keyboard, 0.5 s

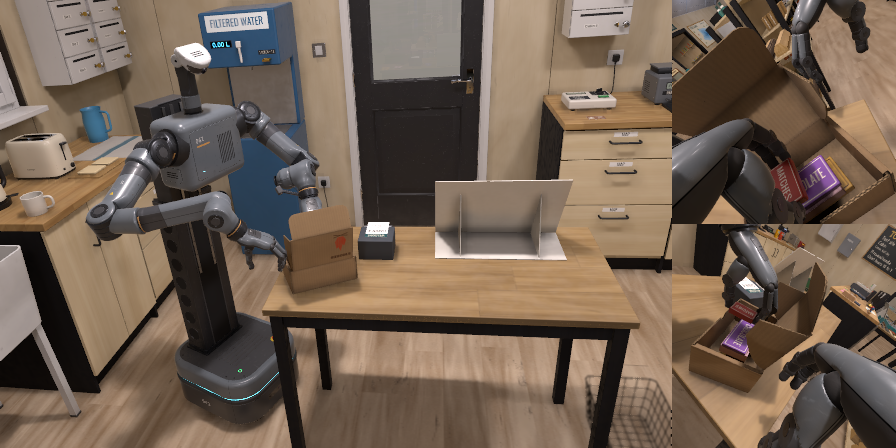R -275 779 1349, -1 99 10, 100 0 10, 68, tips 17 4 124, 27 89 125, 6 89 125, -16 89 121. L -144 797 1508, 0 100 0, -30 0 95, 50, tips 16 -14 123, 27 -79 125, 6 -80 124, -15 -75 121. Base. Camera 1725, -4 44 90, 100 8 0

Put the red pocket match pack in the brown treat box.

L> d7 f50 s16 x15
